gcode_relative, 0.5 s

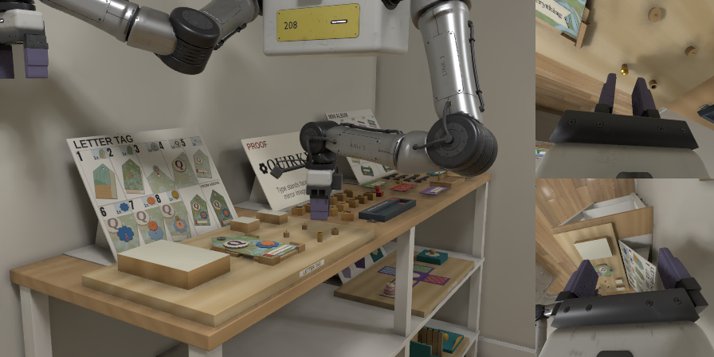R 610 -315 404, 0 0 -100, 0 -100 0, 94. L 112 30 90, 0 0 -100, -92 -39 0, 28. Base. Camera 1192 627 384, -81 -56 -17, -57 82 0

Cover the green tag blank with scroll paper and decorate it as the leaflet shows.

T2 G91 G1 X0.0 Y0.2 Z-27.0
